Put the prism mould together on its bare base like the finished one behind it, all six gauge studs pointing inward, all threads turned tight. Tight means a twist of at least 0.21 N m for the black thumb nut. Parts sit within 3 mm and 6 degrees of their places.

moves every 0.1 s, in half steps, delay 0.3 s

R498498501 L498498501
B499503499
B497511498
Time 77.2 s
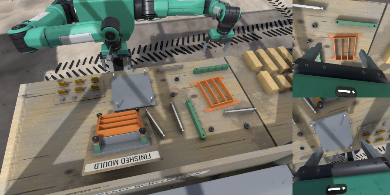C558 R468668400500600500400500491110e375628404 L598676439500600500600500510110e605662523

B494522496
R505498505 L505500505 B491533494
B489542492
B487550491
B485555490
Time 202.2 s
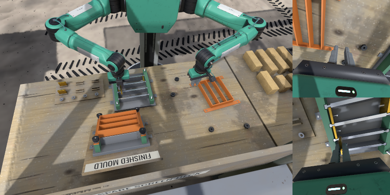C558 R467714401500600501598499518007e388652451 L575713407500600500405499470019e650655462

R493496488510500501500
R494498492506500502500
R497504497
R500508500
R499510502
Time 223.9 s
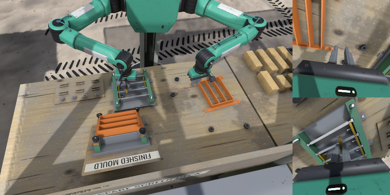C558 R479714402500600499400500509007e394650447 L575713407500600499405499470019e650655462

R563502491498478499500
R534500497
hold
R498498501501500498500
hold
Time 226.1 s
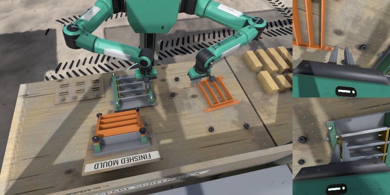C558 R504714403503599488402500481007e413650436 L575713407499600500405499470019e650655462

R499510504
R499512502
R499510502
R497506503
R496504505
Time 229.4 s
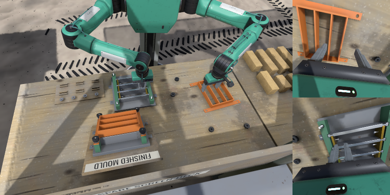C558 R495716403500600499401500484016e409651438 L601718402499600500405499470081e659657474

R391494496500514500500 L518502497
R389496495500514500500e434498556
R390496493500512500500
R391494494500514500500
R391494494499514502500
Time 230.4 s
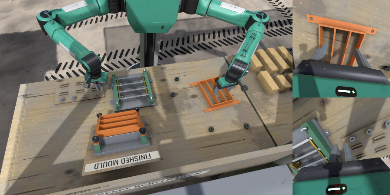C558 R435714399500600499401500511016e371652468 L616721399500600500405499470081e662659479

R397496496499512502500
R404496495499512502500
R430496497500510500500
R457496498500506500500
R479496500
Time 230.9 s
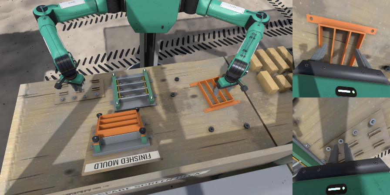C558 R405713396501600499403501524016e363653481 L616721399500600500405500470081e662659479

hold
L501498502
hold
hold
hold
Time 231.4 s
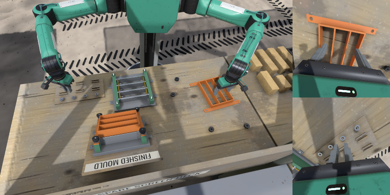C558 R393713395501600499404501529016e361653484 L616721399500600500405500470081e662659479

R502498501
R504498501
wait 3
L498502508498502499492
L498508516
L496514530500500500500
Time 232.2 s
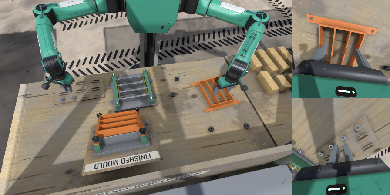C558 R394713395500600499404501529016e361653484 L616721399500600500405500470081e662659479

L493520538
L493524540
L493524538
L497526526
L496530513e499502498
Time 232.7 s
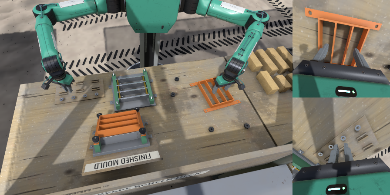C558 R394713395500600499404501529016e361653484 L615724404500600499405500470073e664660483

L499528504
L499526502500502500500
L499522502
L499514502
L501506502
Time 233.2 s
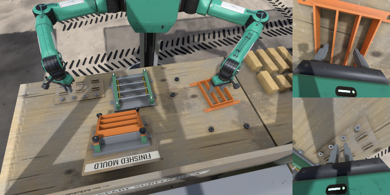C558 R394713395500600499404501529016e361653484 L614732409500600499405500470073e666661485

hold
hold
L499498502500500500460
L499498502500500500460
L499498502500500500460
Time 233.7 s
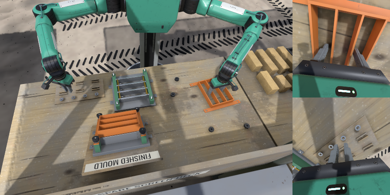C558 R394713395500600499404501529016e361653484 L614736409500600499404500471073e665662485

L500498500500500500490
L500498500500500500490
L499498502500500500490
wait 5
L499490502
L499480502
R499498502 L496466501500498500500
L485458502498494499500
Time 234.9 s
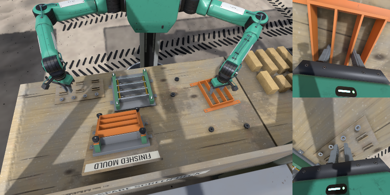C558 R394713395500600499404501529016e361653484 L614736409500600500404500471055e665662485

L457454504498486499500
L430456505500478500500
L410462503500472500500e471492448
L397466504500468500500e462492437
L394466507500466500500e458492436
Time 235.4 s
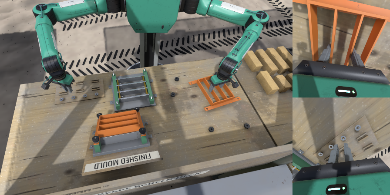C558 R394712395500600499404501529016e361653484 L609728410500600499406500465055e665661483

L394466507499466502500e452490434
L396468508500468500500e447488431
L396468506500468500500e442490434
L395468505499466502500e434492433
L396470506500466500500e433490437
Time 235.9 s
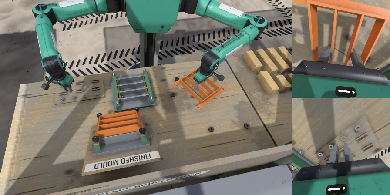C558 R394713395500600499404501529016e361653484 L581719410500600499422499438055e655658467

L396472506500466500500e423490436
L394476507499466502500e421490442
Re505498491 L392478507499466502500e416488445
L395478505500466500500e410488449
Re502496492 L396476506498466499500
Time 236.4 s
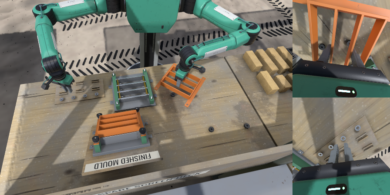C558 R394713395500600499404501529016e361653484 L552712411500600500447500415055e636655449

L396480508498466499500e408496459
L394482507499466502500e404504464
L396494508499466502500e398502471
Re504500493 L393492505499464502500e397494475
L395494505499466502500e399500482
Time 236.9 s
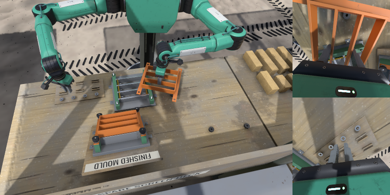C558 R393712395501600499404501529016e361652484 L521707412500600499479499402055e611651435

L405500506499470502500e401500488
Re504500493 L421512507500474500500
L455518504498484499500
L487526502
L504518501499500502500
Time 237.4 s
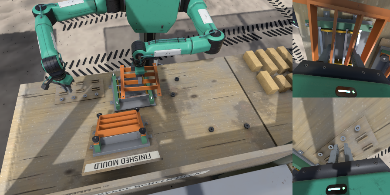C558 R393713395501600499404501529016e361654484 L492708413500600500512500401055e583651429

hold
hold
hold
L497496503
L493496502
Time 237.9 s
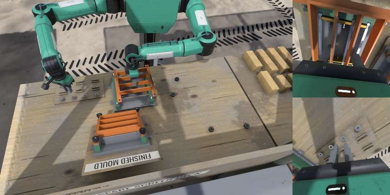C558 R394713395500600499404501529016e361652484 L486713412499600500519500402055e577654429

L487496501
L485498500499500502500
L489502501
L496506501
L500508500
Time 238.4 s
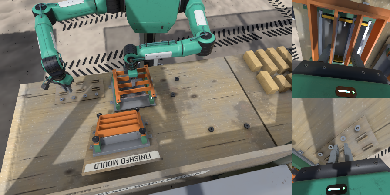C558 R393713395501600499404501529016e361652484 L483713412500600500519500402055e575654429

L501510502
L503518503
L501526502
L501524502
L501516502
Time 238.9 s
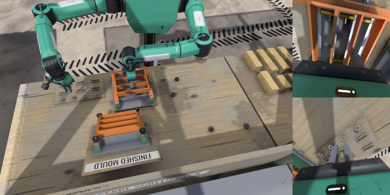C558 R394713395501600499404501529016e361652484 L482716412499600500519500402055e573656429

hold
L501498502
hold
hold
L501500502500500500526
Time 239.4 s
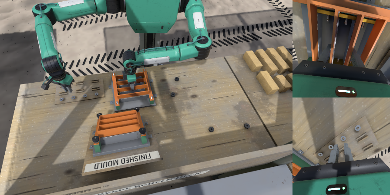C558 R394713395501600499404501529016e361652484 L482722412499600500519500402055e573660429

hold
hold
hold
hold
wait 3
L504496501
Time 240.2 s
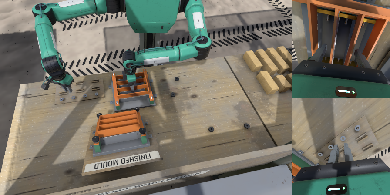C558 R393713395501600499404501529016e361652484 L481723412499600500519500402081e573660429

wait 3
R502506507500498500528 L503490503
R502518513500496500500 L503480503
R500534521499492502500 L506468502
R501544527499490502500 L514462502500496500500
R502536523500492500500 L534468504500488500500
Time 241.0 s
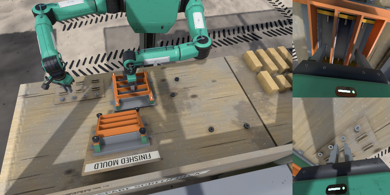C558 R394714395501600499404501528022e361653484 L482722412499600500519500402081e573660429

R502520515500494500500 L560478502500480500500e556486501
R502508509e500504500 L585486501500472500500e574484504
L601494504500466500500
L605498505500464500500
L603496502500464500500
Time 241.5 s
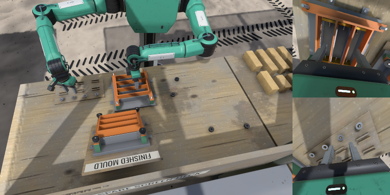C558 R393723401500600499402500521044e360655487 L489714412499600500528500404081e581655429

L605498503500464500500
L605498503501466498500e591498530
Re502500494 L603498502502466499500e587494537
L603500504502464501500
R501500502 L603498504500464500500
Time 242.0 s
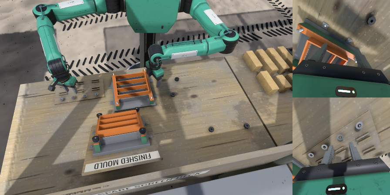C558 R393724401500600499402500521044e359656488 L517713413499600499558500419081e608655434

L603494502500466500500
L605498503501466498500
L603498502501464498500e571498556
L597498503500466500500e566494559
L589498502500470500500
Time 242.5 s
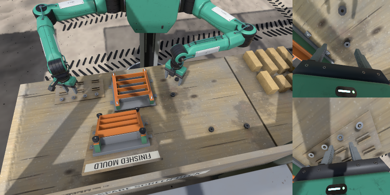C558 R393724401500600499402500521044e359656488 L546713413499600499582500443081e633654447

L566498502500478500500
L541498503500486500500
L520500504
hold
hold
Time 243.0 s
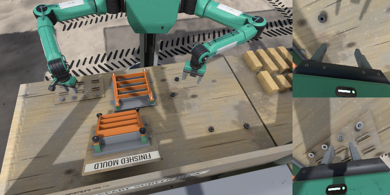C558 R393723401500600499402500521044e359656488 L571713414499600499595501469081e651654463

hold
hold
hold
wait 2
R501504498500500500492
R500512494
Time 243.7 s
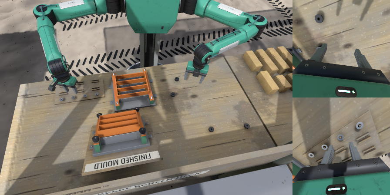C558 R393724401500600499402500521044e359656488 L573713414499600499596500472081e652655464

R499524487
R499532483
R497534489
R499530496498500499500
R500520500 L499498502
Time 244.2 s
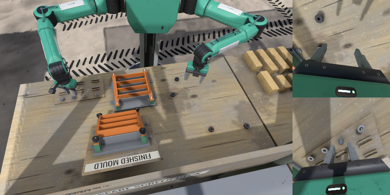C558 R393728398500600499402500521036e360657486 L573713414499600499596500472081e652655464

R501512502
R501506502
hold
hold
R501496502500500500464
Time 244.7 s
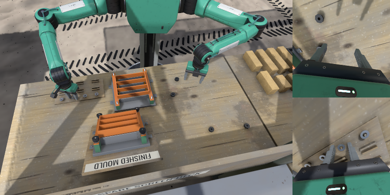C558 R393735397500600499402501521036e361660484 L573713414499600499596500472081e652655464

hold
hold
hold
hold
hold
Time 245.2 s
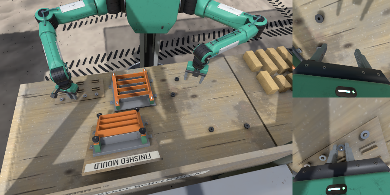C558 R393735397500600499402501521021e361660484 L573713414499600499596500472081e652655464

R501492502
R501484502
R505472504
R514464508500498500500
R533464522500494500500
R555466534500488500500
R574470546500486500500
R585472553502484501500e500488500
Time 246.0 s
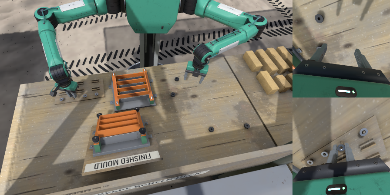C558 R394730398500600499402501521021e361658485 L573713414499600499596500472081e652655464

R588474554502484501500e504486493
R592474555500484500500e505490489
R590474557501482498500e509494484
R588474556501482498500e510492480
R588476556502484499500e515492471
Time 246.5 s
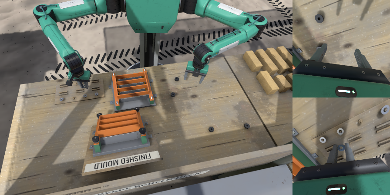C558 R414722410500600499400500507021e360655486 L573713414499600499596500472081e652655464

R588474554502484501500e519488464
R587476552500484500500e524486459
R580478548501486498500
R559480535501488498500
R535488524
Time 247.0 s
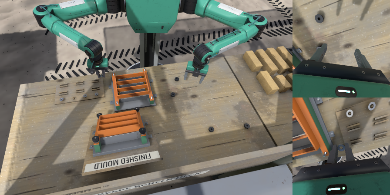C558 R439715426500600499400500491021e363653480 L573713414499600499596500472081e652654464

R515496513500498500500
hold
hold
R499498502
hold
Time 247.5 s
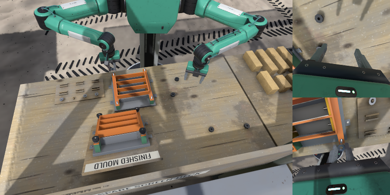C558 R452711434500600499402500482021e368651473 L573713414499600499596500472081e652655464

R501502502
R501508502
R499516502
R500520500
R500520500
R499520502
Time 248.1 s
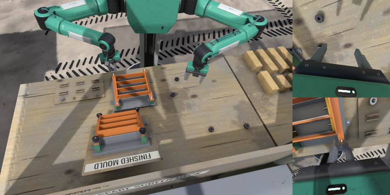C558 R452713434500600499402500482021e368651473 L573713414499600499596500472081e652655464

R501516502
R501514502
R499518502
R499524502
R499526502
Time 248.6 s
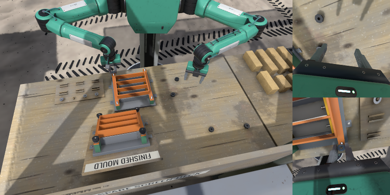C558 R452719434500600499402500482021e368654473 L573713414499600499596500472081e652655464

R500518500
R499508502
R501502502
hold
hold
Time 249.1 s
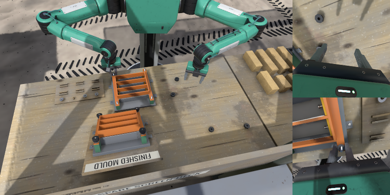C558 R452724434500600499402500482021e368656472 L573713414499600499596500472081e652655464

R499502502501500498510
hold
R499502502
hold
hold
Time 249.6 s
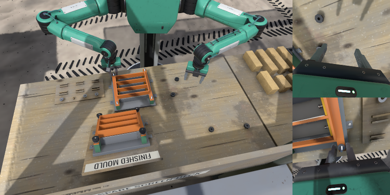C558 R452724434501600499402500482031e368656472 L573713414499600499596500472081e652655464

hold
R501490502
R499480502
R499464502e499480502
R498454499500502500513e499476502
R487458486500506500500
R471470471500512500500
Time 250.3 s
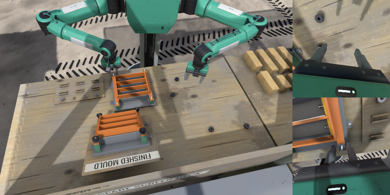C558 R452723434501600499402501482031e368656473 L573713414499600499596500472081e652655464

R453488453500520500500
R444504440500526500500
R441518437499528502500
R442528440499528502500
R446532443498526499500
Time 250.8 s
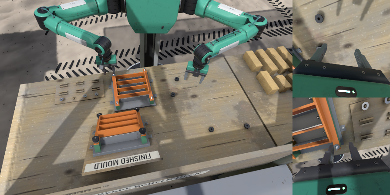C558 R446714427501600499400501492044e366652476 L573713414499600499596500472081e652655464

R452532451498522499500e504504495
R466522467499516502500e504500493
R481512480499510502500
R492504491
hold
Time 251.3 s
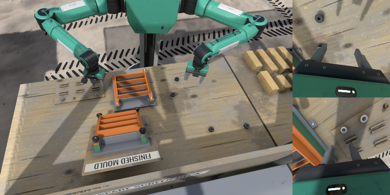C558 R431722410501600499401501517044e365655477 L573713414499600499596500472081e652655464

R501498502
hold
R502500501498500499492
R501504498
R498512493500500500500
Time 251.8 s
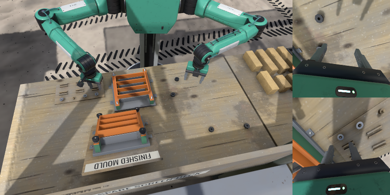C558 R428724407500600499402500521044e366655476 L573713414499600499596500472081e652655464

R498524487
R498532485
R497534489
R497530495
R500522500
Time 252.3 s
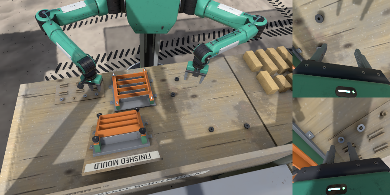C558 R428727405500600499402501521036e366657475 L573713414499600499596500472081e652655464

R501514502
hold
R499500502
R499498502500500500464
hold
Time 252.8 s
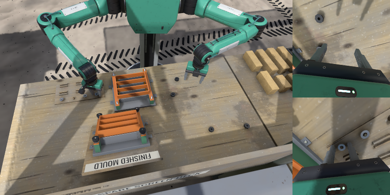C558 R427734403500600499402501521036e367660473 L573713414499600499596500472081e652655464

hold
hold
hold
hold
R501492502
